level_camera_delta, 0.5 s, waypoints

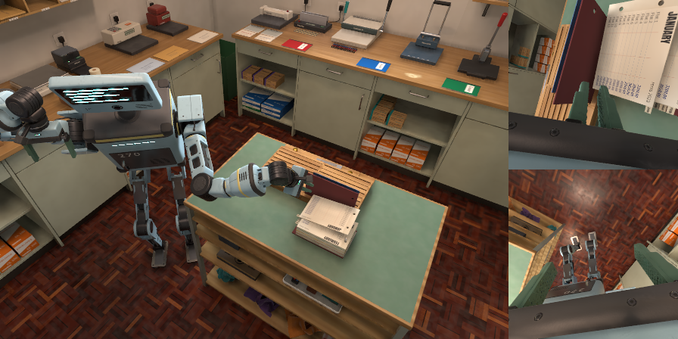R -672 732 839, 0 100 0, -99 0 -15, 110. L 219 975 919, 65 69 31, -35 64 -69, 14. Base. Camera 1166, 0 69 72, 100 0 0

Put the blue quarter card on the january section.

R500500500 L557467591442514526500
